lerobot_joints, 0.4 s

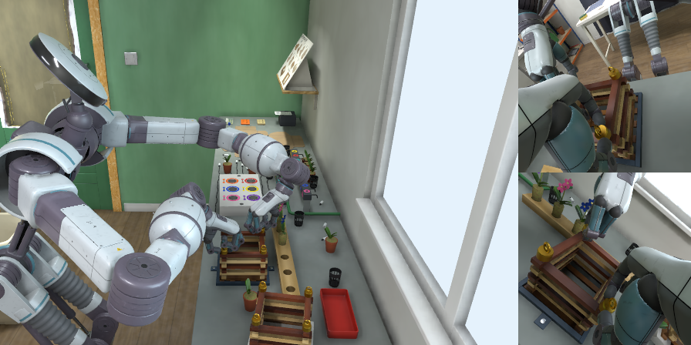R joints 104 49 -93 136 39 -81 81, 568 -70 117, 0 -2 -100, 98 18 -1, 10, tips 24 36 133, 27 78 135, 9 56 79. L joints 106 29 -86 80 117 -93 -98, 698 58 118, 0 1 -100, 86 51 1, 10, tips 24 -36 133, 27 -78 136, 9 -56 79. Torso joints 443. Base. Camera 602 -1278 976, 5 91 -42, 100 -4 3
{"right_j1.pos": 104.3, "right_j2.pos": 48.7, "right_j3.pos": -92.7, "right_j4.pos": 135.7, "right_j5.pos": 39.3, "right_j6.pos": -81.2, "right_j7.pos": 80.7, "right_grip.pos": 8, "right_thumb_x.pos": 24.0, "right_thumb_y.pos": 36.3, "right_thumb_z.pos": 133.2, "right_index_x.pos": 26.7, "right_index_y.pos": 77.8, "right_index_z.pos": 135.3, "right_middle_x.pos": 8.9, "right_middle_y.pos": 55.9, "right_middle_z.pos": 78.6, "left_j1.pos": 106.4, "left_j2.pos": 29.2, "left_j3.pos": -86.0, "left_j4.pos": 79.7, "left_j5.pos": 117.2, "left_j6.pos": -93.3, "left_j7.pos": -98.4, "left_grip.pos": 8, "left_thumb_x.pos": 24.5, "left_thumb_y.pos": -36.5, "left_thumb_z.pos": 133.4, "left_index_x.pos": 26.8, "left_index_y.pos": -78.1, "left_index_z.pos": 135.8, "left_middle_x.pos": 8.8, "left_middle_y.pos": -55.7, "left_middle_z.pos": 78.7, "t1.pos": 442.5, "forward.pos": 0.0, "left.pos": 0.0, "turn_left.pos": 0.0}

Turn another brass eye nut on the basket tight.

{"right_j1.pos": 109.6, "right_j2.pos": 55.5, "right_j3.pos": -96.5, "right_j4.pos": 130.0, "right_j5.pos": 59.3, "right_j6.pos": -50.9, "right_j7.pos": 33.3, "right_grip.pos": 13, "right_thumb_x.pos": 23.5, "right_thumb_y.pos": 33.8, "right_thumb_z.pos": 133.2, "right_index_x.pos": 26.0, "right_index_y.pos": 81.1, "right_index_z.pos": 134.3, "right_middle_x.pos": 9.0, "right_middle_y.pos": 55.1, "right_middle_z.pos": 79.3, "left_j1.pos": 105.4, "left_j2.pos": 40.4, "left_j3.pos": -85.9, "left_j4.pos": 92.9, "left_j5.pos": 112.2, "left_j6.pos": -65.5, "left_j7.pos": -59.4, "left_grip.pos": 13, "left_thumb_x.pos": 25.5, "left_thumb_y.pos": -33.3, "left_thumb_z.pos": 133.3, "left_index_x.pos": 26.8, "left_index_y.pos": -80.8, "left_index_z.pos": 134.9, "left_middle_x.pos": 8.8, "left_middle_y.pos": -55.8, "left_middle_z.pos": 78.6, "t1.pos": 441.4, "forward.pos": -0.1, "left.pos": 0.1, "turn_left.pos": 0.0}
